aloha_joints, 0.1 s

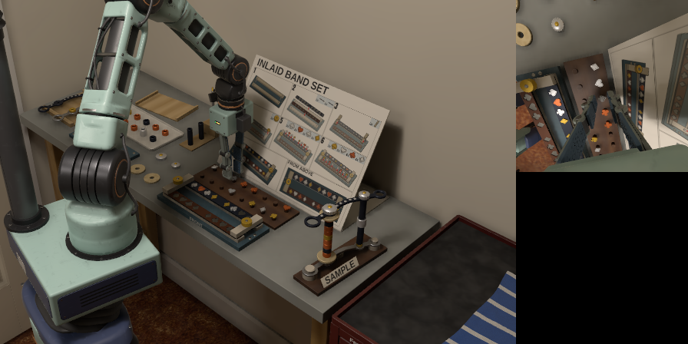R joints -45 38 -23 107 22 40 84, 456 218 47, 0 0 -100, 96 27 0, 26. Torso joints 395. Base. Camera -340 -1125 1093, 45 69 -56, 84 -54 0
[-0.783, 0.657, -0.395, 1.863, 0.377, 0.693, 1.470, 0.19, 0.395, 0.000, 0.000, 0.000]

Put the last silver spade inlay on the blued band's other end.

[-0.781, 0.661, -0.393, 1.863, 0.379, 0.689, 1.469, 0.19, 0.395, 0.000, 0.000, 0.000]
